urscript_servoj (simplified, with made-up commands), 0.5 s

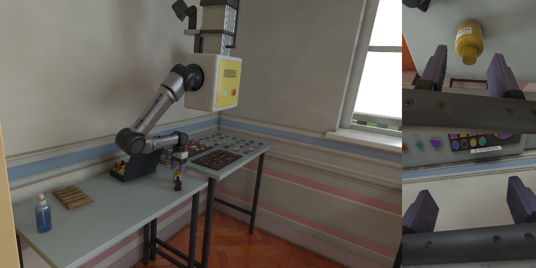R joints 121 73 -84 140 -57 105 -109, 281 -300 1419, 0 0 -100, 0 100 0, 94. L joints 19 44 -99 133 13 -88 -2, 102 147 922, 0 0 -100, 99 -15 0, 55. Torso joints 560. Base. Camera -643 1210 1476, 48 -84 -26, -85 -52 7
right: servoj([2.1050, 1.2824, -1.4691, 2.4358, -0.9892, 1.8355, -1.8992])
right: rq_move(0)
left: servoj([0.3277, 0.7595, -1.7279, 2.3170, 0.2183, -1.5275, -0.0406])
left: rq_move(106)
set_torso([0.560])
set_base([0.000, 0.000, 0.0000])

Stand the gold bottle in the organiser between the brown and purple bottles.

left: servoj([0.3186, 0.7538, -1.7285, 2.2550, 0.2110, -1.4742, -0.0505])
left: rq_move(254)
set_base([0.000, 0.000, -0.0001])
